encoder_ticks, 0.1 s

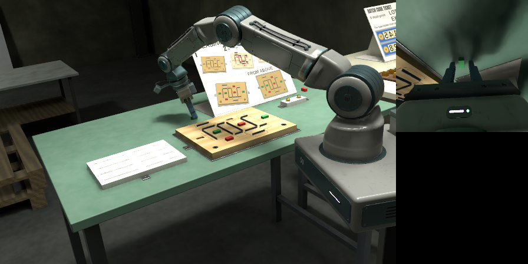R joints 45 60 -13 59 -2 72 -52, 414 -526 22, -29 0 -96, 0 -100 0, 32. Torso joints 518. Base. Camera 554 857 517, -10 -92 -38, -98 15 -10
2564,2732,1899,2717,2024,2868,1454,32,518,0,0,2048

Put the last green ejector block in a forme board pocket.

2564,2732,1899,2719,2024,2866,1454,32,518,0,0,2048
